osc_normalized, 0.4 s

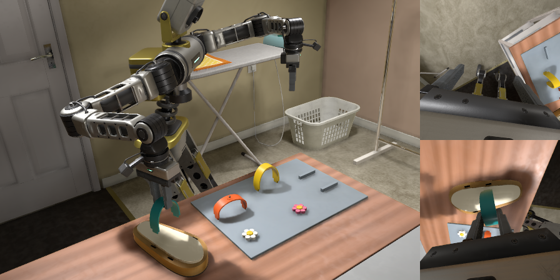R 151 -583 147, 1 1 -100, -91 41 0, 29. L 456 99 248, 0 0 -100, 0 -100 0, 110. Base. Camera 501 -1389 733, -23 87 -43, 97 22 -7

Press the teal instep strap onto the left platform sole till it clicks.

[-0.041, -0.028, -0.166, -0.012, 0.005, -0.046, 0.66, 0.000, 0.000, 0.000, 0.000, 0.000, 0.000, -1.00, 0.000, 0.000, 0.000]
